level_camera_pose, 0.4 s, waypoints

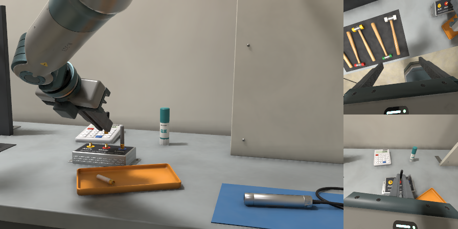R -146 194 861, 28 59 75, 92 5 -38, 7. L -502 36 752, 0 100 0, 94 0 -33, 128. Camera 280, 0 19 98, 100 -2 0
R463548465528559575592505462007 L375509438500600500594500467128

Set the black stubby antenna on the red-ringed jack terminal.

R463553466528555579594500467000
